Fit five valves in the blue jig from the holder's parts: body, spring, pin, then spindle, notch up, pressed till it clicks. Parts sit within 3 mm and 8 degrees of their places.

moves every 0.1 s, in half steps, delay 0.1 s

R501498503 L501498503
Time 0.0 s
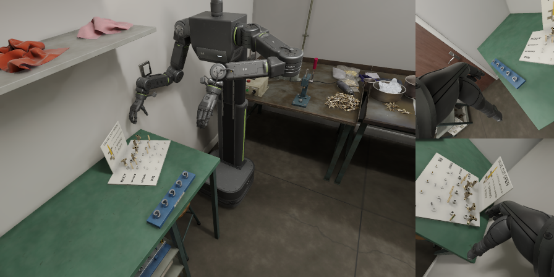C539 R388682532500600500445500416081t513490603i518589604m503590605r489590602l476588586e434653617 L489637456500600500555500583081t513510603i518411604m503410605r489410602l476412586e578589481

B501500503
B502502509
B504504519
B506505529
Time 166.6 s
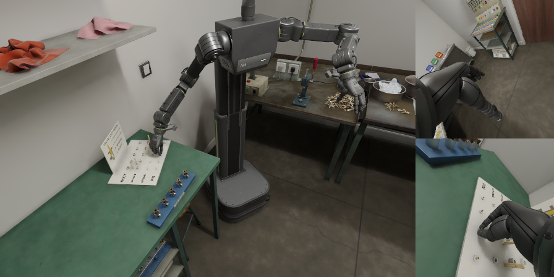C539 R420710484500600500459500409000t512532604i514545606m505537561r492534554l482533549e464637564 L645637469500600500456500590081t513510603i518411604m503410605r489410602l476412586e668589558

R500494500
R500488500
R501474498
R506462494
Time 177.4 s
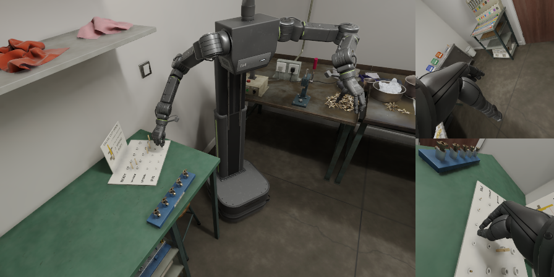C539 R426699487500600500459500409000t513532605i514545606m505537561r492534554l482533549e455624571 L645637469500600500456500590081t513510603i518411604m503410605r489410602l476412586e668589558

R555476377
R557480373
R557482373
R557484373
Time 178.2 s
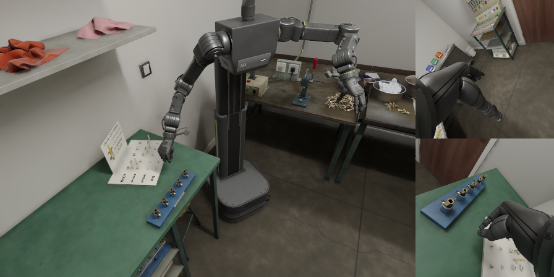C539 R443694447500600500459500409000t513532605i514545606m505537561r492534554l482533549e458644541 L645637468500600500456500590081t513510603i518411604m503410605r489410602l476412586e668589558

R552486385
R543488405
R533490427
R520492456
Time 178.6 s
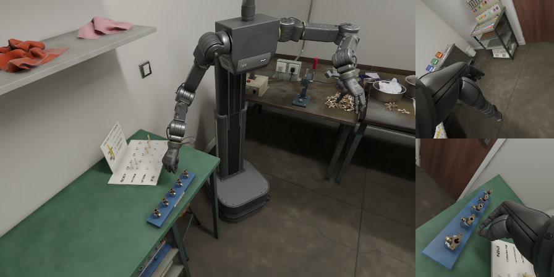C539 R451692430500600500459500409000t513532605i514545606m505537561r492534554l482533549e460649525 L645637468500600500456500590081t513510603i518411604m503410605r489410602l476412586e668589558

hold
hold
hold
hold
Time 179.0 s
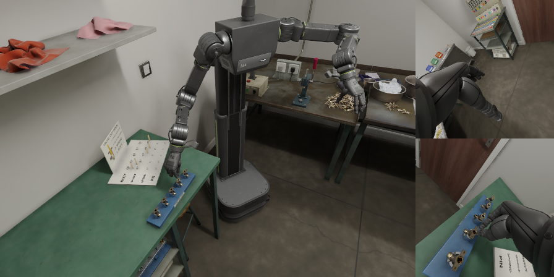C539 R453691425500600500459500409000t513532605i514545606m505537561r492534554l482533549e461649523 L645637469500600500456500590081t513510603i518411604m503410605r489410602l476412586e668589558

hold
R500512500
R500524500
R501528503
R501524503
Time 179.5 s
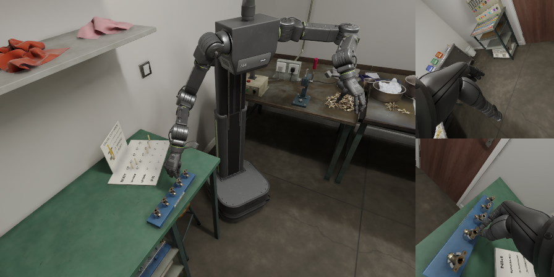C539 R453694425500600500459500409000t513532605i514545606m505537561r492534554l482533549e462649522 L645637468500600500456500590081t513510603i518411604m503410605r489410602l476412586e668589558

R501516503
hold
hold
hold
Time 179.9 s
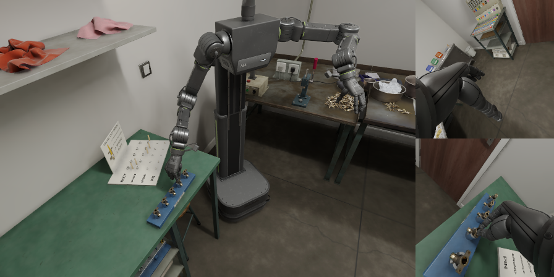C539 R453696425500600500459500409000t513532605i514545606m505537561r492534554l482533549e462650522 L645637468500600500456500590081t513510603i518411604m503410605r489410602l476412586e668589558

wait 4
R498498503
hold
hold
hold
R501500503t499501499i500499499
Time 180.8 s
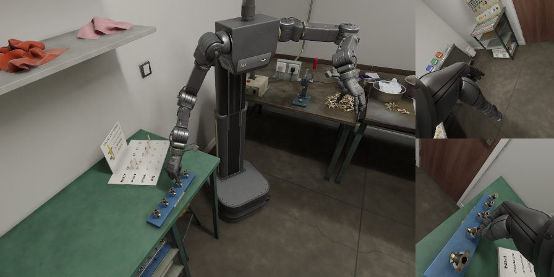C539 R453696425500600500459500409000t513532605i514545606m505537561r492534554l482533549e462650523 L645637468500600500456500590081t513510603i518411604m503410605r489410602l476412586e668589558

Rt500501500i500499500
Rt500499500i500501500
Ri500501500
R499498502t501498500i500502500
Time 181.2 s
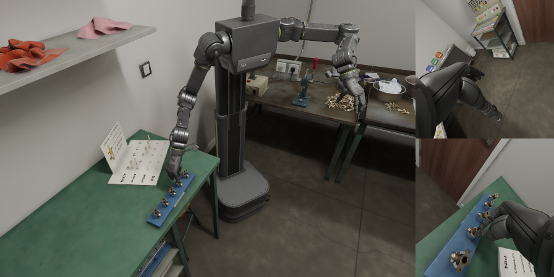C539 R453696426500600500459500409000t512531605i514545606m505537561r492534554l482533549e462650523 L645637468500600500456500590081t513510603i518411604m503410605r489410602l476412586e668589558

Rt500497500i499504500
Rt500495500i498512501
Ri499511500m500500501r500500501l500500501
Rt500499500i499508500
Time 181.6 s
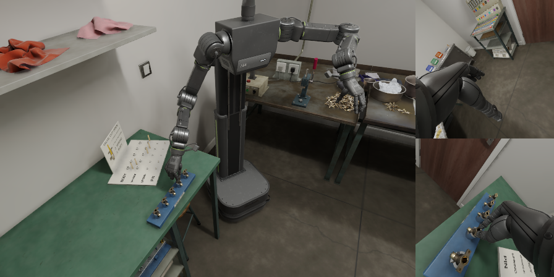C539 R453696426500600500459500409006t512526605i513552607m505537561r492534555l482533549e462650523 L645637468500600500456500590081t513510603i518411604m503410605r489410602l476412586e668589558

Ri500501498
hold
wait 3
R500478504
R496458511
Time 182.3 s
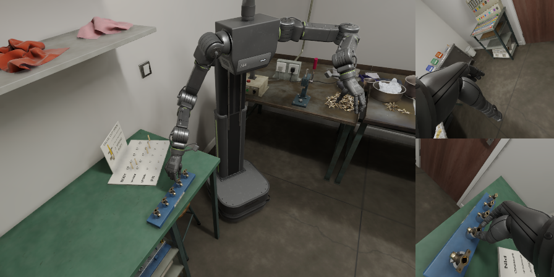C539 R453696426500600500459500409005t512527605i513552605m505537562r492534555l482533550e462650523 L645637468500600500456500590081t513510603i518411604m503410605r489410602l476412586e668589558

R486446536
R475446568
R463460601
R455476622e475464615
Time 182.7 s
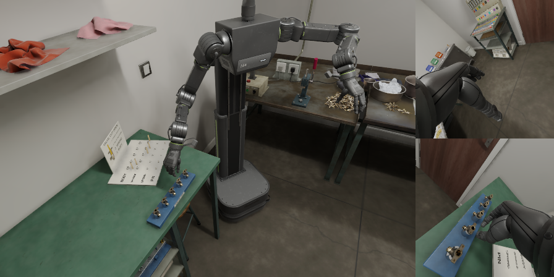C539 R451689431500600499459500409005t512527605i513552605m505537562r492534555l482533550e459647531 L645637468500600500456500590081t513510603i518411604m503410605r489410602l476412586e668589558

R451492633
R449502637
R449508637
R447512636
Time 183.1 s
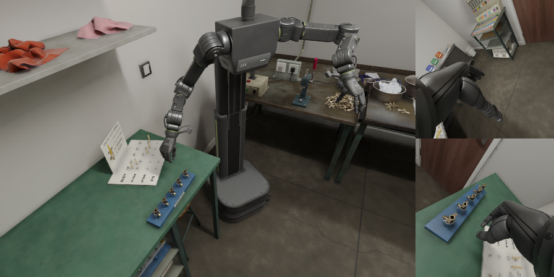C539 R444687452500600499459499409005t512527605i513552605m505537562r492534555l482533550e457640551 L645637469500600500456500590081t513510603i518411604m503410605r489410602l476412586e668589558

R446514638
R446516638
R448516639
R448518639
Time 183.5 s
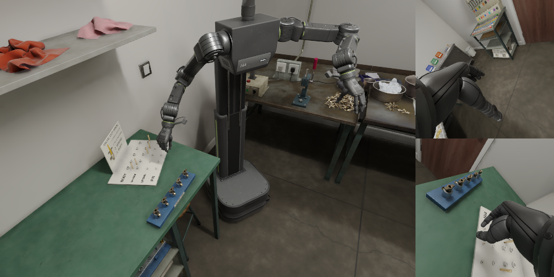C539 R436690473500600499459500409005t512527605i513552605m505537562r492534555l482533550e459629569 L645637468500600500456500590081t513510603i518411604m503410605r489410602l476412586e668589558

R448522639
R447528636e515426566
R450540628e528454551
R453550618e535478536
